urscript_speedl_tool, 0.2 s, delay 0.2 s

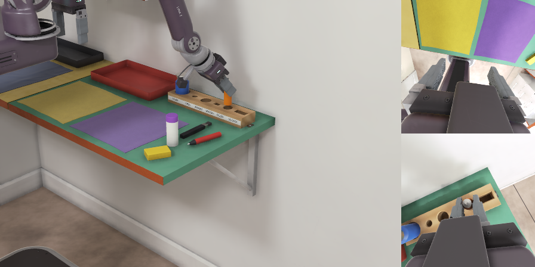R 82 672 1664, 54 77 35, 54 0 -84, 22. L -371 513 1681, 0 100 0, 75 0 -66, 94. Base. Camera 767, 0 44 90, 100 0 0

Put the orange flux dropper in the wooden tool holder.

speedl(in_tool([-0.010, -0.004, 0.014, 0.00, 0.00, 0.00]), a=5) # right
rq_move(255) # right
speedl(in_tool([0.000, 0.000, 0.000, 0.00, 0.00, 0.00]), a=5) # left
rq_move(0) # left
set_base([0.000, 0.000, 0.00])
